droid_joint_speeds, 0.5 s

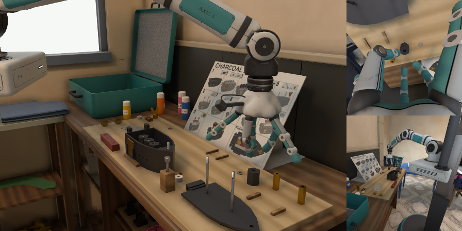R joints 14 67 53 0 60 -60, 752 -175 117, 0 0 -100, 70 71 0, 40, tips 0 -28 147, 113 -36 129, 17 23 147, -16 22 147, -112 -37 129. Torso joints 768. Base. Camera 473 -900 428, 10 95 -29, 99 -10 -1

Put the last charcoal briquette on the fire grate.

[0.00, 0.06, -0.03, 0.00, -0.03, 0.00, 0.74, 0.000, 0.000, 0.000, 0.000, 0.000, 0.000, 0.000, 0.000, 0.000, 0.000, 0.000, 0.000, 0.000, 0.000, 0.000, 0.000, 0.000, 0.000, 0.000]
